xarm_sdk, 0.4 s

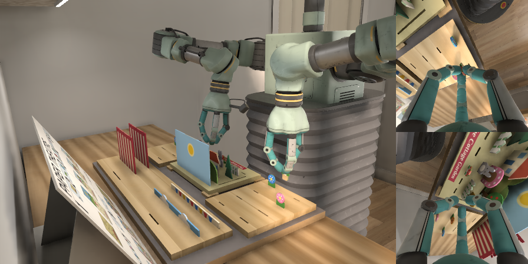R 369 -75 99, 21 0 -98, 98 0 21, 16, tips 0 -16 147, 14 8 147, -13 8 147. L 358 230 106, 1 -1 -100, -100 -1 -1, 3, tips 0 10 146, 8 -5 145, -7 -5 146. Base. Camera 878 736 408, -47 -83 -28, -86 50 -4
right.set_servo_cartesian([368.7, -75.2, 98.6, 167.8, 0.1, 90.1])
right.set_gripper_position(93)
right.move_thumb(0.0, -15.9, 146.5)
right.move_index(14.0, 7.9, 146.5)
right.move_middle(-13.4, 7.6, 146.8)
left.set_servo_cartesian([358.3, 230.2, 105.8, -179.2, -0.4, -89.7])
left.set_gripper_position(16)
left.move_thumb(0.0, 9.9, 146.4)
left.move_index(7.7, -5.4, 145.3)
left.move_middle(-7.1, -5.0, 145.6)
base.move(0.0, 0.0, 0.0)

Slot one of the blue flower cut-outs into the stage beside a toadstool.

right.set_servo_cartesian([389.8, -185.3, 104.0, 175.2, 0.2, 90.1])
right.move_thumb(0.0, -15.9, 146.7)
right.move_index(13.9, 7.2, 146.5)
right.move_middle(-13.9, 8.1, 146.8)
left.set_servo_cartesian([359.4, 126.8, 113.9, -176.4, 0.0, -89.8])
left.set_gripper_position(0)
left.move_thumb(0.0, 4.5, 144.1)
left.move_index(4.5, -2.3, 143.1)
left.move_middle(-4.1, 0.0, 143.7)
base.move(0.0, -0.1, 0.0)
